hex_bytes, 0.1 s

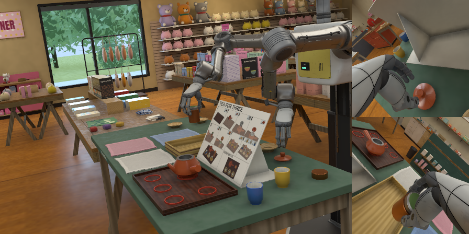R 50 399 1901, -1 100 0, -80 0 -60, 51, tips 13 16 134, 25 82 135, 7 85 136, -11 78 131. L 411 510 1573, 0 100 -1, 35 1 94, 44, tips 14 -20 134, 26 -81 135, 7 -81 135, -11 -43 72. Base. Camera 593, -2 21 98, 99 11 0

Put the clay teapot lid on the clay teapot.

800800800800800800A8980080080080080080080080080080080080080880C84C800800800918800800800800800800800800800800800800800800800
